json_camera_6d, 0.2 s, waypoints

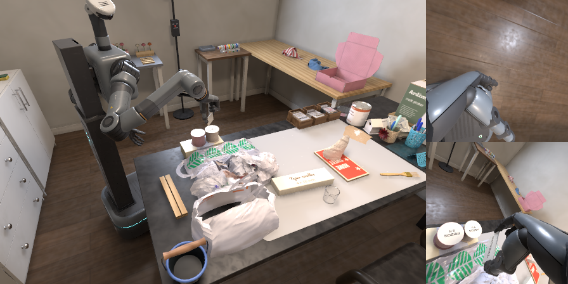R -11 -120 1112, 16 83 54, 48 -54 69, 43, tips 17 6 123, 27 86 125, 6 44 70, -13 41 63. L -550 -33 1865, 91 40 13, 35 -55 -76, 96, tips 17 13 122, 29 -106 123, 6 -107 125, -18 -107 121. Base. Camera 1570, -1 -81 -59
{"right": {"position": [-0.011, -0.120, 1.112], "rotation": [-0.861, -0.150, 0.485, 0.482, -0.544, 0.687], "gripper": 0.043, "thumb": [0.017, 0.006, 0.123], "index": [0.027, 0.086, 0.125], "middle": [0.006, 0.044, 0.070], "ring": [-0.013, 0.041, 0.063]}, "left": {"position": [-0.550, -0.033, 1.865], "rotation": [0.229, -0.732, 0.642, 0.349, -0.554, -0.756], "gripper": 0.096, "thumb": [0.017, 0.013, 0.122], "index": [0.029, -0.106, 0.123], "middle": [0.006, -0.107, 0.125], "ring": [-0.018, -0.107, 0.121]}, "base": [0.000, 0.000, 0.000]}

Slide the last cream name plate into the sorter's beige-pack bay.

{"right": {"position": [-0.009, -0.121, 1.114], "rotation": [-0.862, -0.151, 0.484, 0.482, -0.542, 0.689], "gripper": 0.028, "thumb": [0.017, 0.009, 0.123], "index": [0.027, 0.083, 0.125], "middle": [0.006, 0.044, 0.070], "ring": [-0.013, 0.041, 0.062]}, "left": {"position": [-0.549, -0.033, 1.866], "rotation": [0.230, -0.730, 0.643, 0.351, -0.554, -0.755], "gripper": 0.096, "thumb": [0.017, 0.013, 0.122], "index": [0.029, -0.106, 0.124], "middle": [0.006, -0.107, 0.125], "ring": [-0.018, -0.107, 0.121]}, "base": [0.049, 0.000, 0.000]}
